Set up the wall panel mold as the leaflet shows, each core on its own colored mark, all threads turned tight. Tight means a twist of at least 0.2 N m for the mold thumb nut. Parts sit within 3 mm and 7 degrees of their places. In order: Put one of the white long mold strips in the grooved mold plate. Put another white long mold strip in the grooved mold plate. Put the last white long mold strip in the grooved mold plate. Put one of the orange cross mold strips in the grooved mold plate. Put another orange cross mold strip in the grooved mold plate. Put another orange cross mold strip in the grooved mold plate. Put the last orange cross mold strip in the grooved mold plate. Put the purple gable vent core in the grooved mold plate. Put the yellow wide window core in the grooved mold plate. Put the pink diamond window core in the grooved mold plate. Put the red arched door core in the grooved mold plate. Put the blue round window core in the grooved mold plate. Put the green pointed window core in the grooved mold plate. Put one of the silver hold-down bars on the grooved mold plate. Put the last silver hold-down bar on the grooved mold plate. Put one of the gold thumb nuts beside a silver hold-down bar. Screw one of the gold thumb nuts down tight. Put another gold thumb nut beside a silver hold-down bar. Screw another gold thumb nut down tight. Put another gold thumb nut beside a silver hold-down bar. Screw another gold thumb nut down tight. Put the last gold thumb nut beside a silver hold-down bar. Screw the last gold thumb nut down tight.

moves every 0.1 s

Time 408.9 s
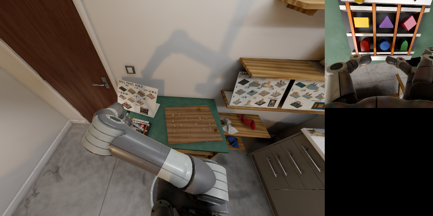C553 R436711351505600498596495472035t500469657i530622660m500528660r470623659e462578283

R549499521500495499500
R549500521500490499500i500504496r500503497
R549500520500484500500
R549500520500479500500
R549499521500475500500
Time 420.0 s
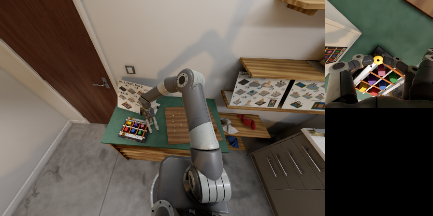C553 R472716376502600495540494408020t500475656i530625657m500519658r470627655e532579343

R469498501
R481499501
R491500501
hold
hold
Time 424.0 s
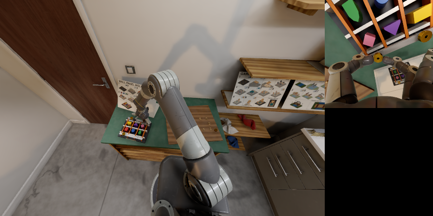C553 R461717377496600504421494561021t500475656i530625657m500520659r470627655e504570329

R501499499500450500500t500497500m500503500
R501501500500449500500t500499500i500501499
R500500500500449500500i500501499m500504500r500499501
R500500500499449500500t500500501
R501501500499450500500i500501499m500503501r500498502
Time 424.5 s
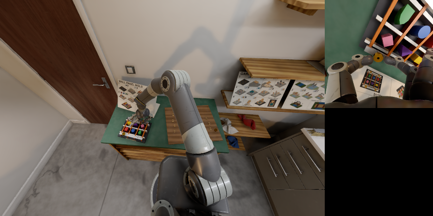C553 R461717377495600498406494467027t500473656i530624658m500524659r470626656e517574337

R501501500500450500500i500501499
R500500499500449500500
R500500499500449500500t500500501
R500500501500449500500
R500500500500449500500
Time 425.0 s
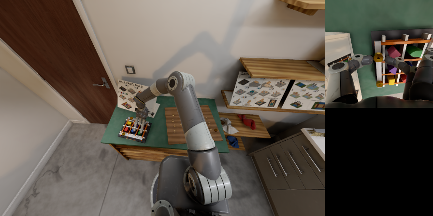C553 R462717377498600495477494403028t500473658i530624658m500525660r470625657e524580342

R500500500500449500500
R500500500500453500500
R501500500500472500500
R500500500500491500500
hold
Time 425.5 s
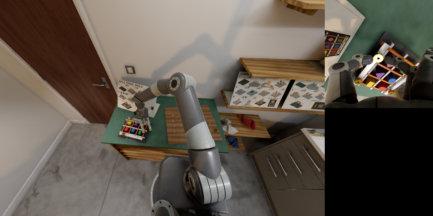C553 R462717377501600494532494405028t500473658i530624658m500525660r470625657e526583344

hold
R500502500t500504500i500501499m500496500
R501504500t500505500m500495500
Rm500495500
R500502499500499500500t500499500m500495500
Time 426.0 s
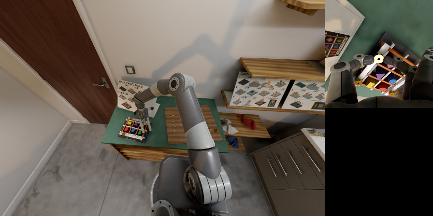C553 R462718377501600495531494405022t500476658i530623659m500522660r470625657e525584344

R500501499500500500500t500503498i500500499m500492496r500497502
R500501499500502500500t500509495i500497502m500484491r500493506
Rt500514493i500494505m500479487r500493506
Rt500512494i500494505m500482490r500492506
Rt500513494i500496503m500481490r500492506
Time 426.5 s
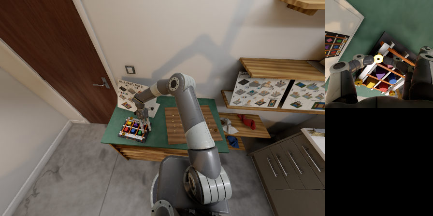C553 R462718377501600495530495405020t500476657i530614666m500520659r470616664e525584344

Ri500497502m500480490r500492506
Rt500514493i500505496m500479489r500509493
Ri500507494r500512490
Ri500508493r500511491
Ri500509492r500507494
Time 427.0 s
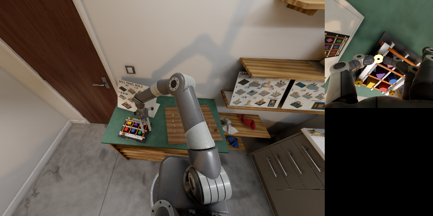C553 R462718377501600495530495405020t500476657i530618662m500520659r470623658e525584344

Ri500509492
Ri500506495
hold
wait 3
R500501500499522500500
R500501500499544500500
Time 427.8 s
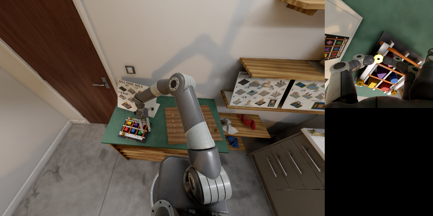C553 R462718377500600494517494402020t500476657i530626656m500520659r470627655e525584344

R500501499500551500500
R500501499500552500500
R500501500500552500500
R500501500500552500500
R500501500499552500500
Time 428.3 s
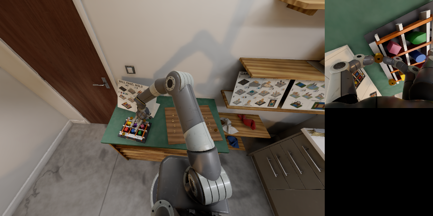C553 R461718377495600497427494432020t500476657i530626656m500520659r470627655e521578340

R500501500499551500500
R500501500500551500500
R500501500500551500500
R500501500500551500500
R500501500500551500500
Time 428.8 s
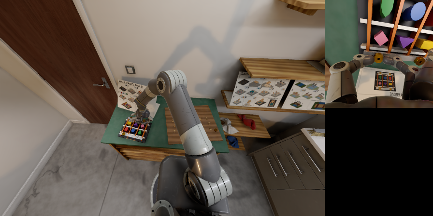C553 R461718377494600502403494525020t500477657i530626656m500520660r470627655e511573334

R500501500500551500500
R500501500500547500500
R500501500500529500500
hold
hold
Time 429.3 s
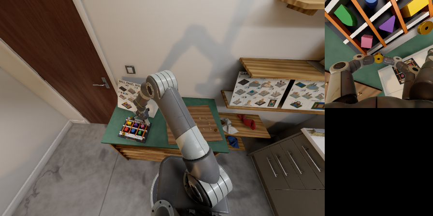C553 R462718377496600505439494579020t500477657i530626656m500520660r470627655e503571328

hold
R500499500t500507497m500489495
R500497500500496500500t500501500m500499500
R500497500500478500500t500498500m500501500
R500498500500458500500t500497500m500503500
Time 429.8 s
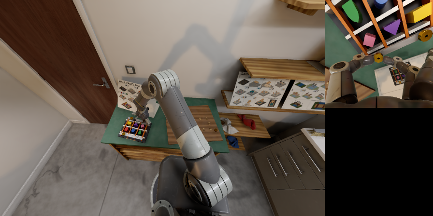C553 R462718377496600504422494562021t500476658i530626656m500520660r470627655e505570329

R500499500500449500500t500496500m500504500
R501500500500449500500m500504500
R500500500500449500500i500499501r500499501
R500500500500449500500
R501500500500449500500
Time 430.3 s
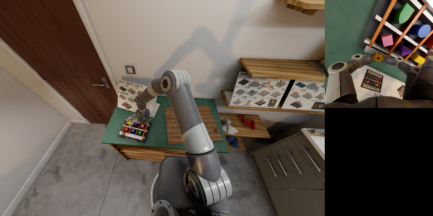C553 R461717377494600499405494468028t500473658i530625656m500524660r470626656e517574337

R501501500499449500500r500499501
R500500500499450500500
R500500500500450500500
R500500500500449500500
R501501499500449500500
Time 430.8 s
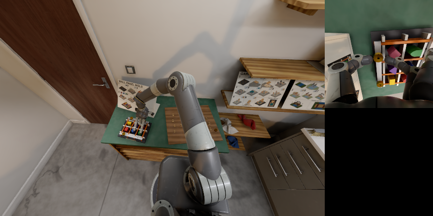C553 R462717377498600494475494403029t500472658i530625657m500525660r470625657e524581342

R500500500500449500500t500501500
R500500500500453500500
R500500500500471500500
hold
hold
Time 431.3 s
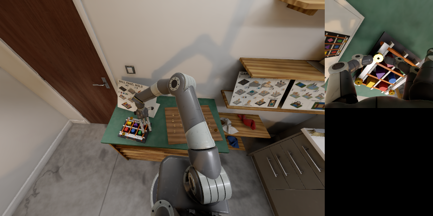C553 R462718377502600494530494405028t500473658i530625657m500525660r470625657e526584344

hold
R500502500500500500500t500505500m500495500
R500504500
hold
R500502499500499500500t500499500m500499500
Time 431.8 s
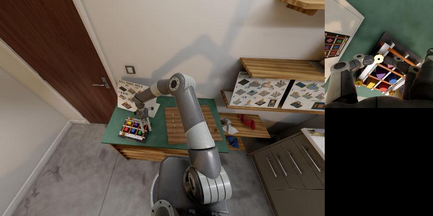C553 R462718377502600494530494405022t500476658i530625657m500522660r470625657e526584344

R500502499500500500500t500501499i500497503m500495498r500498502
R500502499500502500500i500495504r500497503
Ri500495504r500496503
Rt500502500
Ri500497503r500498502
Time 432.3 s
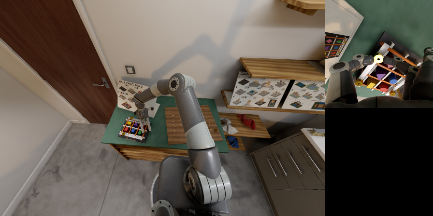C553 R462719377501600494529494404022t500476657i530620661m500521660r470620660e525584344

Rr500496503
Ri500507494r500506495
Ri500506495
Ri500505496
Ri500503497
hold
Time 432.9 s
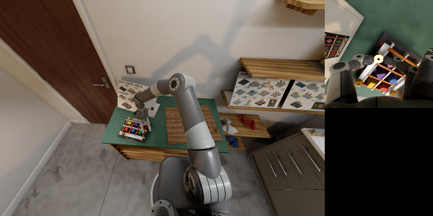C553 R462718377501600494529494404022t500476657i530624658m500521660r470626656e525584344

Ri500504496
hold
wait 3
R500501499500522500500
R500501499500544500500
R500501499500551500500
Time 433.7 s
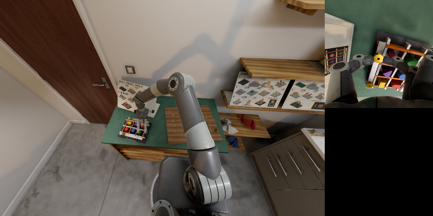C553 R462718377499600495487494401021t500476657i530626656m500520659r470626655e525583343

R500501500500550500500
R501501500500550500500
R500501500500550500500
R500501500500550500500
R500501500500550501500
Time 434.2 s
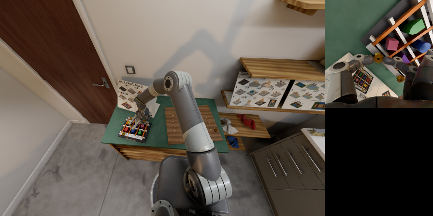C553 R461718377495600498411494454021t500476657i530626656m500520659r470626655e520577339

R500501500500551501500
R501501500500552500500
R500501500500551500500
R500501500500551500500
R501501500500552500500
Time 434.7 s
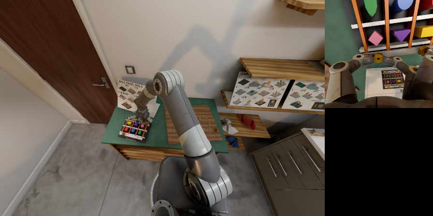C553 R461718377495600503413494549021t500476657i530626656m500520659r470626655e510572333

R500501500500550500500
R500501500500533500500
R500501500500512500500
hold
hold
R500499500t500501500i500502498m500498500
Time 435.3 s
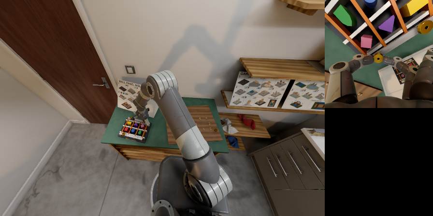C553 R461718377497600505440494579021t500476657i530626656m500520659r470626655e503571328

R500497500500496500500t500501500i500501500m500499500
R500497500500478500500t500499500m500501500
R500499500500458500500t500497500m500503500
R501500500500450500500i500501500
R501500500500449500500m500504500r500499501
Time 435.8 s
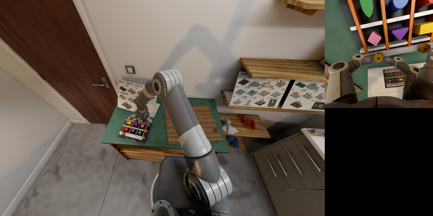C553 R461718377495600503407494537025t500474658i530626656m500522660r470626655e510572332

R500500500500449500500i500499501
R500500500500449500500
R500500500500449500500r500499501
R500500499499450500500
R500500499499451500500
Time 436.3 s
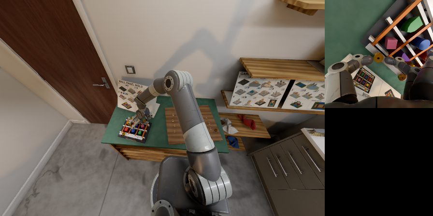C553 R461717377495600497418494443028t500473657i530625657m500525660r470625657e521577340

R501501500500451500500
R500500501500451500500m500500501
R500500500500452500500
R500500500500451500500
R501500500500451500500
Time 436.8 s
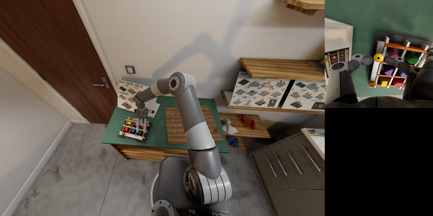C553 R462718377500600494499494400029t500473657i530625657m500525660r470625657e525583343

R500500500500467500500
R500500499500488500500
hold
R500500500
Rt500503501m500497500
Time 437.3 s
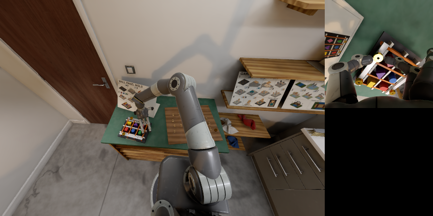C553 R462718377501600494529494404029t500473657i530625657m500525660r470625657e526584344

R500502500t500505501m500495500
R500504500500500500500t500505500m500495499
R500504500500499500500t500501500m500494500
Rt500500499m500497498
Rt500501499i500497503m500495498r500498502
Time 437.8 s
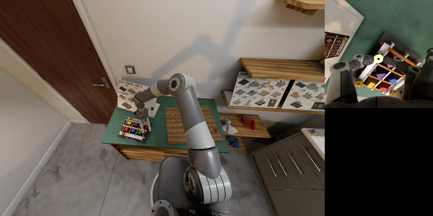C553 R462718377501600494529494405022t500475657i530625657m500521660r470625657e526585344

R500502499500502500500i500496504r500497503
Ri500495505r500496503
Ri500495504
Ri500498502r500498502
Rr500496503
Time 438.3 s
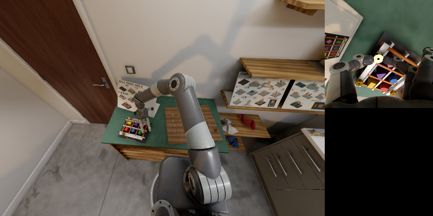C553 R462718377501600494528494404021t500476657i530619662m500520660r470621660e526584344

Ri500504496r500505496
Ri500505495r500506494
hold
Ri500505496r500503497
Rr500505495
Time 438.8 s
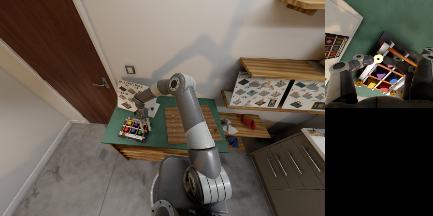C553 R462718377501600494528494404021t500475657i530620661m500520660r470622659e526584344

Ri500505496r500505496
Ri500505496r500505495
hold
hold
hold
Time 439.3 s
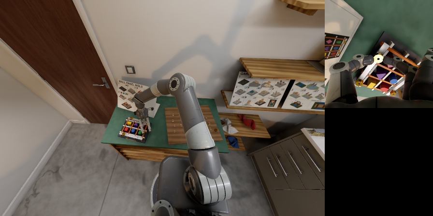C553 R462718377501600494528494404021t500475657i530625657m500520660r470628654e526584344

R500502500500522500500
R500502500500544500500
R500501500500551500500
R500501500500550500500
R500502500500549500500
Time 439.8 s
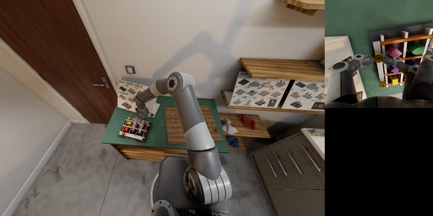C553 R461719377497600495450495414021t500476657i530625657m500520659r470628653e523581342

R500501500500549500500i500503497r500498502
R501501500500550500500
R500502500500551501500
R500501500500552501500
R501501500500552500500
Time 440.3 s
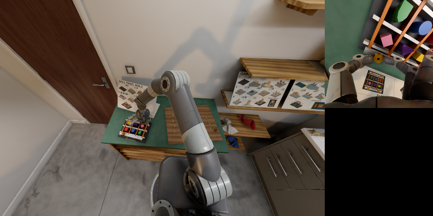C553 R461719377494600500400494493021t500475657i530625656m500520659r470626655e517575337

R501501500500551500500
R501501500500551500500
R501501500500552500500
R501501500500550500500
R500501500500534500500
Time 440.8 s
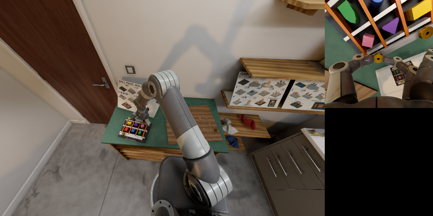C553 R462719377496600505436494577021t500475657i530625656m500520659r470626655e505571329

R500501500500513500500
hold
hold
R501499500t500501500i500502498m500498500
R501497500500496500500t500501500i500501500m500499500
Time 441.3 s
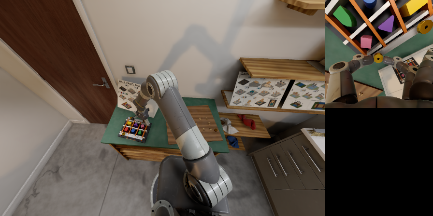C553 R462718377497600505440494580021t500476657i530625656m500520660r470626655e503571328

R500497500500478500500t500499500m500501500
R500499500500458500500t500497500m500503500
R501500500500450500500m500504500
R501500500500449500500m500504500r500499501
R500500500500449500500i500499501
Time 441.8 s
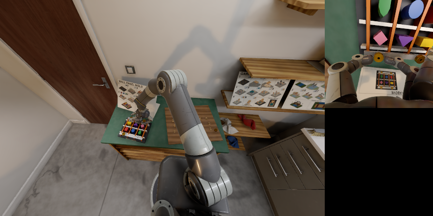C553 R462718377494600501401494509027t500473657i530626656m500524660r470626656e513572334

R500500499500449500500
R500500500499449500500t500500501r500499501
R500500500499449500500
R500500500500451500500
R500500499500452500500
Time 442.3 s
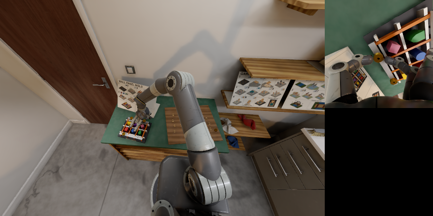C553 R462718377496600496437494423028t500473658i530625657m500525660r470625657e522579341

R500500500500452500500
R501501500500451500500
R500500500500451500500
R500500500500452500500
R500500500500467500500
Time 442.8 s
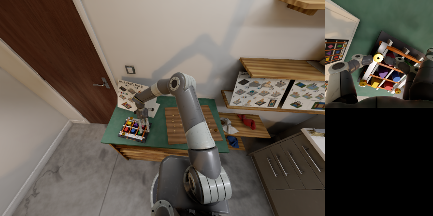C553 R462718377501600494523494403028t500473658i530625657m500525660r470625657e526584344

R500500500500488500500
R500500500500498500500
hold
hold
R500502499t500503500m500498500
R500504499t500505500m500495500
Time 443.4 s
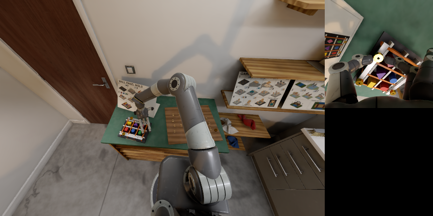C553 R462718377501600494528494404028t500473658i530625657m500524660r470625657e526584344

Rt500505500
R500502500500499500500t500499500m500495500
R501501499500500500500t500501499m500496498r500499501
R501501499500502500500t500506497i500496503m500488494r500494505
Rt500513494i500493506m500481489r500493506
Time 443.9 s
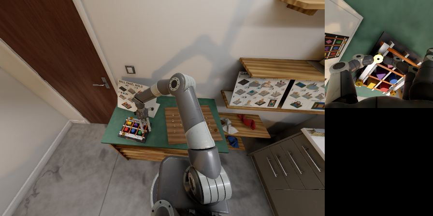C553 R462719377501600495527494404021t500475657i530624658m500520659r470623658e526584344

Rt500510495i500493506m500485492r500493506
Rt500510496i500492506m500487494r500492506
Ri500492506m500486494r500492506
Ri500508493m500485493r500509493
Ri500512490
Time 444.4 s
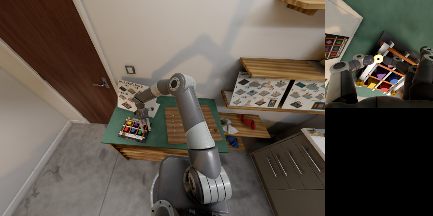C553 R462719377501600495527494404020t500476658i530615665m500520659r470615665e526584344

Rr500509492
Rr500505496
Rr500505496
Rr500505496
Rr500503497
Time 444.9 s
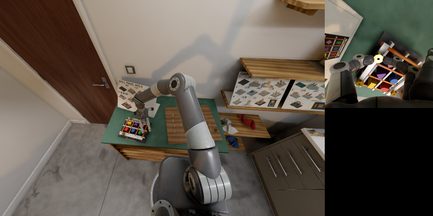C553 R462719377501600495527494404020t500476658i530626656m500520659r470626656e526584344

hold
hold
hold
R500501500500522500500
R500501500500544500500
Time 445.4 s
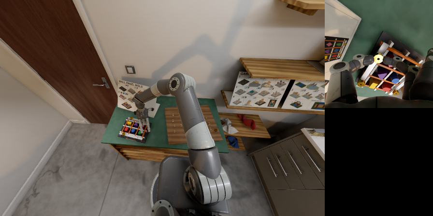C553 R462719377501600495513494401020t500476658i530626656m500520659r470624657e525584344

R500501500500551500500e499494497
R500501500499550500500
R500501500499550500500
R500501500500550500500
R500501500500549500500
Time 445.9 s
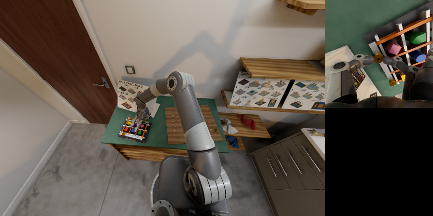C553 R461719377496600496427494432020t500476658i530626656m500520659r470624657e523579341

R500501500500549500500
R500501500500550500500
R500501500500551500500
R500501500500551500500
R500501500500551500500
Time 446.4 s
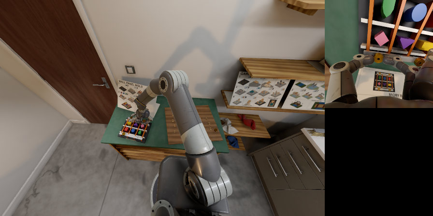C553 R461719377494600501403494522020t500476658i530626656m500520659r470624657e514574335

R500501500500551500500
R500501500500550500500
R500501500501535500500
R500501500501514500500
hold
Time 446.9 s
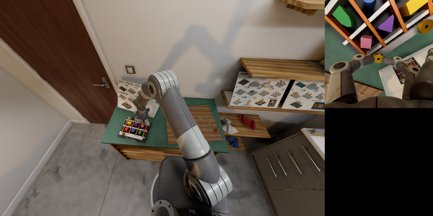C553 R462719377497600505442494581020t500476658i530626656m500520659r470624657e504571329

hold
R500499500t500506497m500490495
R500497500500496500500t500501499m500497499r500501499
R500497500500478500500t500499500m500501500r500501500
R500498500500458500500t500497500m500503500
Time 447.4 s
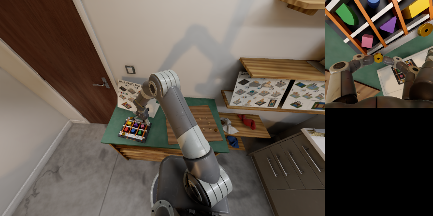C553 R462718377496600505430494572020t500476658i530626656m500520660r470624658e507571330

R501499500500450500500t500496500m500504500
R501500500500448500500t500497500m500504500
R500500500500449500500i500499501
R500500500500449500500
R500500500499450500500
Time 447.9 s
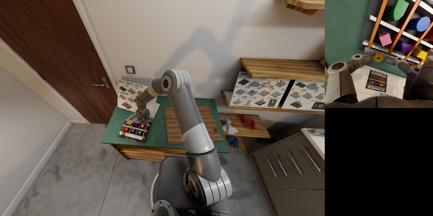C553 R461718377494600500402494481028t500473657i530625656m500524659r470625657e519575338

R500500500499452500500
R500500500500452500500
R501501499500451500500
R501500500500451500500
R500500500500452500500
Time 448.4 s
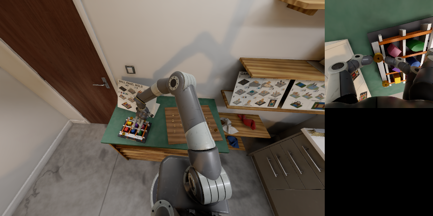C553 R462718377497600495459494409028t500473657i530625657m500524659r470625657e525581343

R500500500500451500500
R500500500500451500500
R500500500500465500500
R500501500500486500500
R500500500
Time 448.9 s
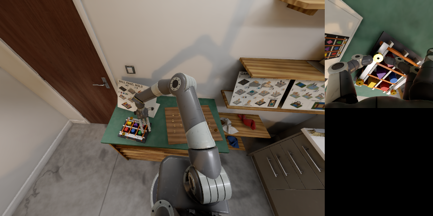C553 R462718377501600494527494404028t500473657i530625657m500524659r470625657e527585344

hold
Rt500503500m500499500
R500502499t500506500m500496500
R500504499
R501504500t500501501m500496501
